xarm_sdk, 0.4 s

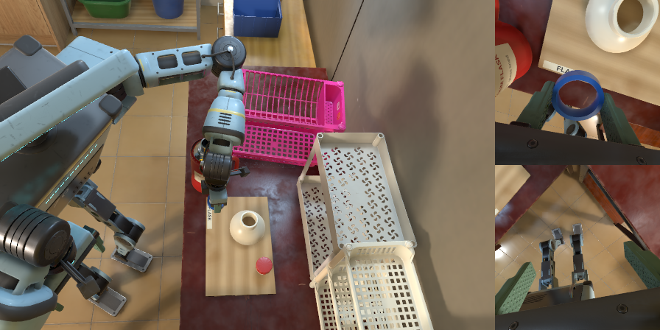R 320 -176 485, 0 0 -100, 0 -100 0, 110. L 402 227 146, 0 0 -100, 57 -82 0, 56. Base. Camera 627 -236 1211, -15 50 -85, 90 43 9
right.set_servo_cartesian([320.3, -175.9, 485.2, -180.0, 0.0, 0.0])
right.set_gripper_position(850)
left.set_servo_cartesian([402.4, 226.7, 145.8, -179.9, 0.1, 34.5])
left.set_gripper_position(432)
base.move(0.0, 0.0, 0.0)

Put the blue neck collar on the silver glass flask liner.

right.set_servo_cartesian([320.3, -175.8, 485.2, -180.0, 0.0, 0.0])
left.set_servo_cartesian([375.2, 260.9, 229.8, -179.4, 0.0, 40.2])
left.set_gripper_position(357)
base.move(-0.1, 0.1, 0.0)
